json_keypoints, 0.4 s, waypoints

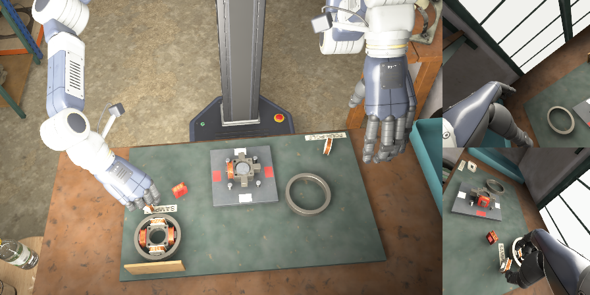R 570 -285 892, 0 1 -100, 57 82 1, 30, tips 15 16 124, 15 77 126, 6 43 74, -10 41 66, -21 39 60. L 576 152 1107, 0 0 -100, -100 0 0, 96, tips 15 12 123, 21 -106 124, 4 -106 125, -13 -107 122, -28 -104 102. Camera 923 -97 1644, -53 0 -85, 7 100 -4
{"right": {"points": [570.4, -285.8, 1011.7, 556.1, -305.0, 891.6, 584.2, -264.2, 891.9], "thumb": [15.0, 15.9, 124.1], "index": [15.2, 77.5, 125.5], "middle": [6.2, 43.4, 74.2], "ring": [-10.2, 40.6, 65.9], "little": [-21.0, 39.0, 59.9]}, "left": {"points": [575.7, 152.2, 1227.5, 517.5, 152.4, 1107.6, 633.5, 152.4, 1107.4], "thumb": [15.0, 12.0, 123.1], "index": [21.1, -105.7, 124.2], "middle": [4.0, -106.2, 125.3], "ring": [-12.6, -106.9, 121.5], "little": [-28.2, -104.4, 102.2]}}

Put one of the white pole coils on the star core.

{"right": {"points": [573.1, -293.7, 1005.1, 559.6, -314.7, 885.1, 585.7, -272.2, 885.1], "thumb": [14.9, 16.1, 124.1], "index": [15.2, 77.3, 125.5], "middle": [6.2, 43.5, 73.7], "ring": [-10.3, 40.7, 65.3], "little": [-20.6, 39.0, 59.9]}, "left": {"points": [575.1, 152.9, 1227.5, 517.0, 153.0, 1107.6, 633.0, 153.0, 1107.5]}}
